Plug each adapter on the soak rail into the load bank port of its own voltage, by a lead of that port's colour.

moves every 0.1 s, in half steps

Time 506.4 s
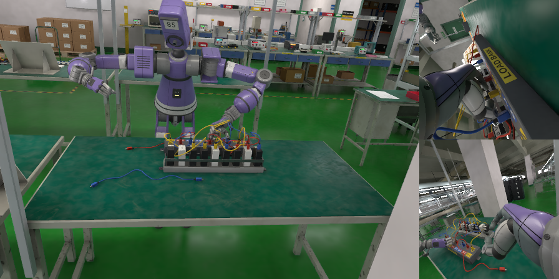C524 R396607609583554512530474408009t517530607i518564608m507543574r490540566e334588697 L523655604517531407599496517017t517476607i517432608m506457574r490460566e584595692

L484466523t500498500i499498501
L488472518t500494500i500504500
L492482513i501505499
L496492505t500496499
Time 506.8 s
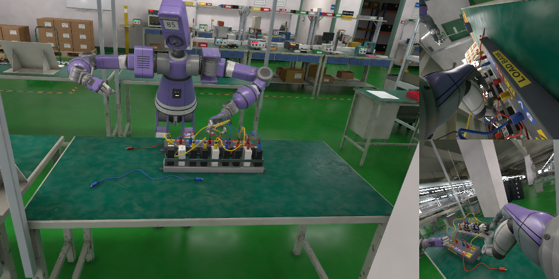C524 R396607609583554512530474408009t517530607i518564608m507543574r490540566e334588697 L521650607517532407598496517011t517471607i517434608m506457574r490460566e585593696

hold
hold
Li500501500
hold
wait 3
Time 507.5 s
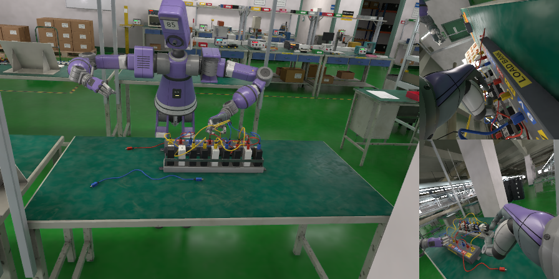C524 R396607609583554512530474408009t517530607i518564608m507543574r490540566e334588697 L520650607517532407598496517009t517470606i518436608m506457574r490460566e585593696

R493500486499504498500t500499500i500501500 L495482503t500500501
R485502469498508497500 L491462504503500501500
R479506457498512494500i500501500 L493440500508498504500
R477512446498518489500 L495426496511494510500
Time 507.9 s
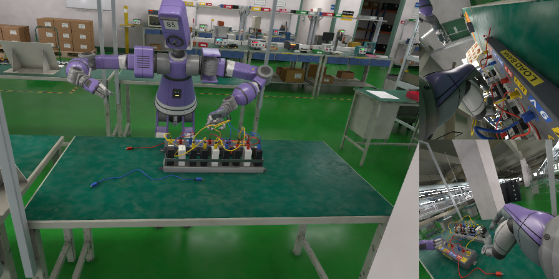C524 R393608603585552507524472407011t517529607i518565608m507543574r490540566e334588694 L519642608517534408598497518009t517470607i518436608m506457574r490460566e585590699

R477518443498522489500 L501428494517492515500
R480520451501522490500 L508438490523492516500
R484518458501522490500 L512444490527490518500
R490514466500520493500 L513454491528488520500
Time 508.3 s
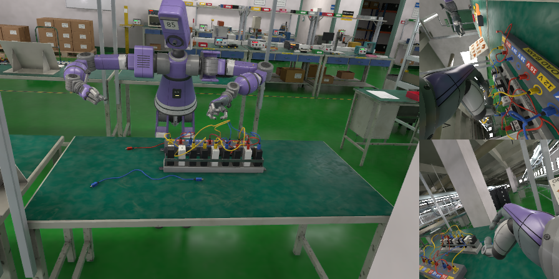C524 R389611591589544493507471405011t517529607i518565608m507543574r490540566e334588689 L520628606518550416597505524009t517470607i518436608m506457574r490460566e586585703

R493510478501514494500 L516462492529486522500
R497506488502510496500 L517466493529486522500
R497504492501506497500 L517468496529484522500
L515474497526484521500
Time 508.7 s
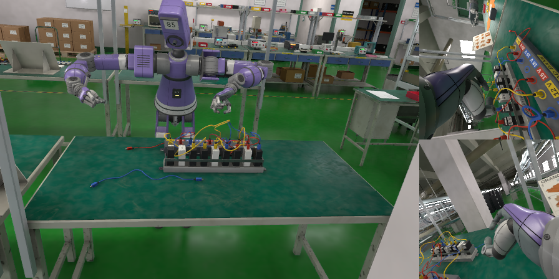C524 R388613587590541486498472404011t517529607i518565608m507543574r490540566e334588689 L524621605517569430592514536009t517470607i518436608m506457574r490460566e586583703

R500500500 L515476497526484521500
L516480499527482518500
L517480501527482518500
L516480502526482521500
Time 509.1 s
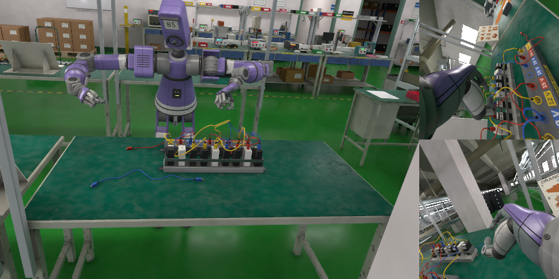C524 R388613587590541486498471404011t517529607i518565608m507543574r490540566e334588689 L527617606513584448584519551009t517470607i518436608m506457574r490460566e586581701

L514482503525480520500
L514484503524480518500
L515484505522480519500
L515484505522478519500
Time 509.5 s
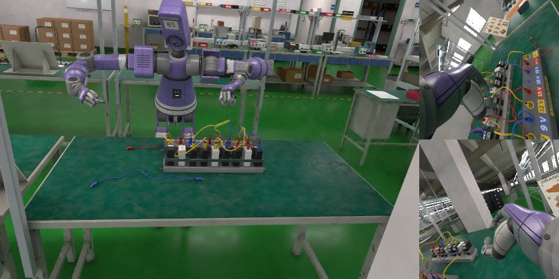C524 R388613587590541486498471404011t517529607i518565608m507543574r490540566e334588689 L530613607506594465572520567009t517470607i518436608m506457574r490460566e586579701

L514486507523478521500
L513486508523478521500
L514486510520478520500
L514488510519478518500
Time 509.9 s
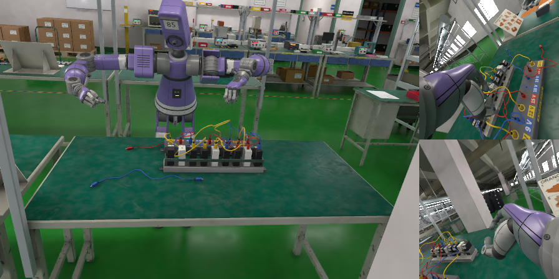C524 R388613587590541486498471404011t517529607i518565608m507543574r490540566e334588689 L533610610495598482556517581009t517470607i518436608m506457574r490460566e586578701

L513490513519478521500
L513488513519476521500
L513490513518476520500
L512490514517476522500
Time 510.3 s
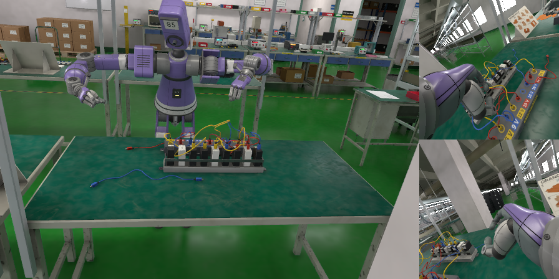C524 R388613587590541486498471404011t517529607i518565608m507543574r490540566e334588689 L535608613482598494538513591009t517470607i518436608m506457574r490460566e586579703

L513490516515476523500
L512492518514476522500
L510492519514476522500
L510492519514476524500
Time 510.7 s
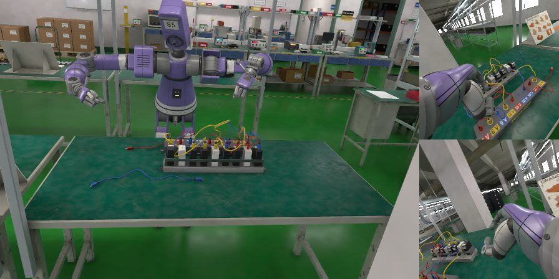C524 R388613587590541486498471404011t517529607i518565608m507543574r490540566e334588689 L537605617466594500519507598009t517470607i518436608m506457574r490460566e586582707

L510492522512476526500
L510494522510478522500
L508496519508482519500
L505496516507486517500
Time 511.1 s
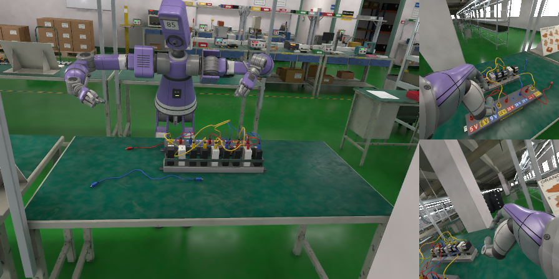C524 R388613587590541486498471404011t517529607i518565608m507543574r490540566e334588689 L539604622450586500501501600009t517470607i518436608m506457574r490460566e586585714

L503498512506490513500
L503500508503494508500
L501500504501496504500
hold
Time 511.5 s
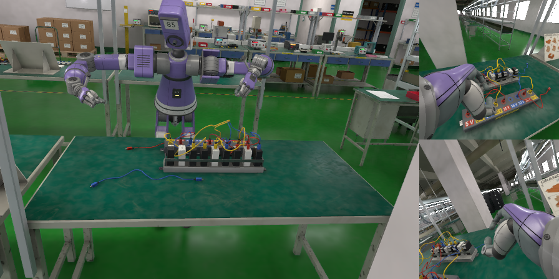C524 R388613587590541486498471404011t517529607i518565608m507543574r490540566e334588689 L539603624443582499495498600009t517470607i518436608m506457574r490460566e585587717

hold
hold
B502502499
B507507496
B513512493
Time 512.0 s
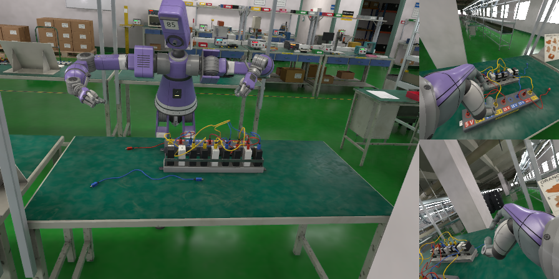C524 R388613587590541485497471404011t517529607i518565608m507543574r490540566e335588688 L539603623444583499496498600009t517470607i518436608m506457574r490460566e587587715

B519518490
B524523488
B528528485
L503502498 B532530483
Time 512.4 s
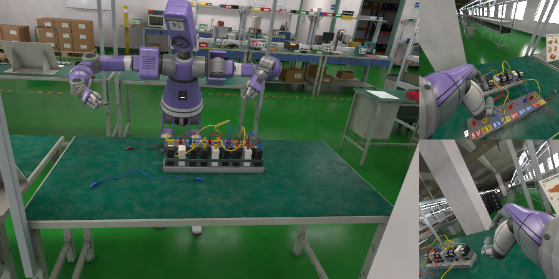C524 R394613580589541482494471404011t517529607i518565608m507543574r490540566e345588684 L546603610444583501499498600009t517470607i518436608m506457574r490460566e597587702

B534532482
B536534481
B536534481
B536534480
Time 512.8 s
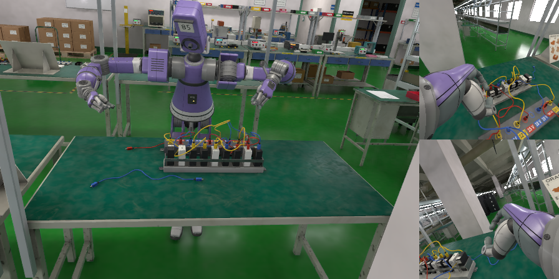C524 R403613570588541477488471405011t517529607i518565608m507543574r490540566e359588676 L557603591444582504505498600009t517470607i518436608m506457574r490460566e612587679

B534532482
B532530483
B527526485
B523522487
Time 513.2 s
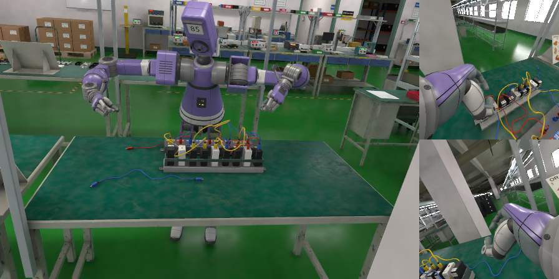C524 R410613560587541472483471406011t517529607i518565608m507543574r490540566e372588669 L565603573444582508511498599009t517470607i518436608m506457574r490460566e625587659

B517517491
B512512494
B507506496
hold
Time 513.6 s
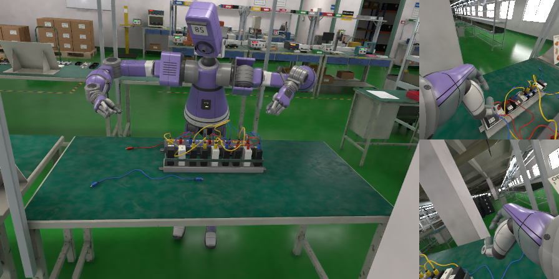C524 R413613556586542470481471406011t517529607i518565608m507543574r490540566e377588665 L568603565444582509513498599009t517470607i518436608m506457574r490460566e630587650

hold
hold
hold
hold
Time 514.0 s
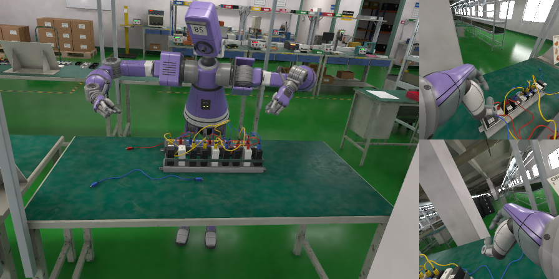C524 R412613557586541470481471406011t517529607i518565608m507543574r490540566e377588666 L567603566444582509513498599009t517470607i518436608m506457574r490460566e629587650

hold
hold
R496504493501506497500
R492508484501512494500
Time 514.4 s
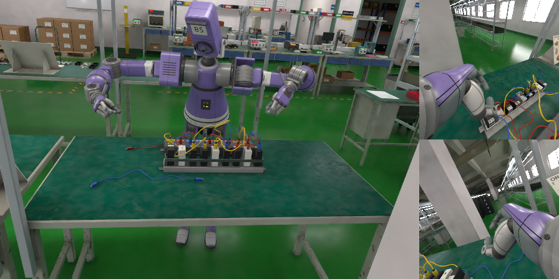C524 R412613556586541469479472406011t517529607i518565608m507543574r490540566e377588665 L567603566444582509513498599009t517470607i518436608m506457574r490460566e629587650

R489514476503518493500
R489518472506524491500
R487520470507528488500
R488522467510532489500
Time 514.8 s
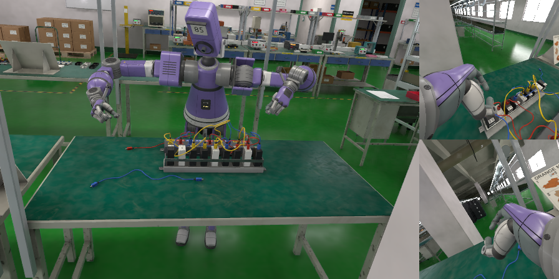C524 R409616549582536456462477410011t517529607i518565608m507543574r490540566e377588664 L567603566444582509513498599009t517470607i518436608m506457574r490460566e629587650

R489522469512530490500
R491518475512528492500
R486514483509524496500
R485512491508520497500
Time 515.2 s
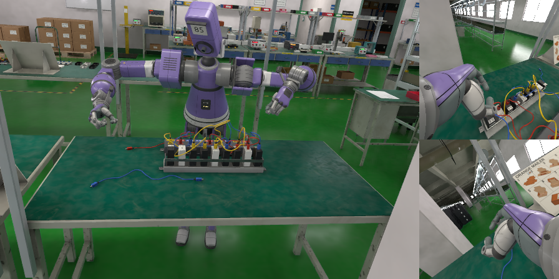C524 R406620543574536443443487419011t517529607i518565608m507543574r490540566e377590662 L567603566444582509513498599009t517470607i518436608m506457574r490460566e629587650

R496510493507512496500
R508508490507508496500e507548503
R505508489506508498500e509558503
R503506491505508497500e510552501
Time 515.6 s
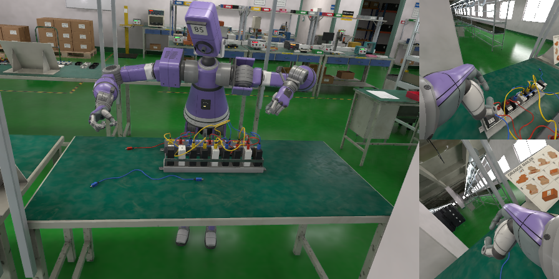C524 R406623541570537439437492423011t517529607i518565608m507543574r490540566e378600663 L567603566444582509513498599009t517470607i518436608m506457574r490460566e629587650

R498512487509516496500e517566496
R497516481514524496500
R497518478517528496500
R497522478519532497500
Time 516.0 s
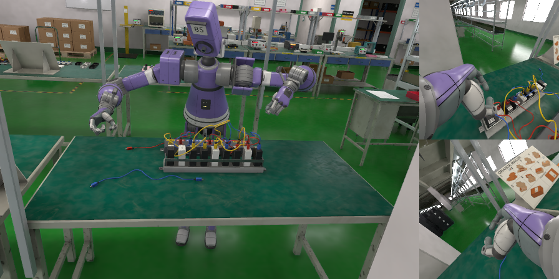C524 R405626537561542432425502434011t517529607i518565608m507543574r490540566e383616660 L567603566444582509513498599009t517470607i518436608m506457574r490460566e629587650

R496520479519532497500
R497520481519530500500
R497522481520530501500
R498522479522530500500
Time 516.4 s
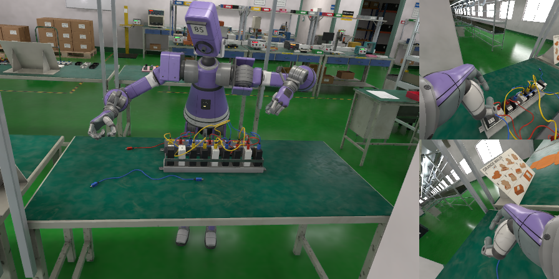C524 R404631532545551427412511454011t517529607i518565608m507543574r490540566e389626650 L567603566444582509513498599009t517470607i518436608m506457574r490460566e629587650

R500522481522530500500
R500524481520530501500
R500524481521528503500
R500526481521530503500
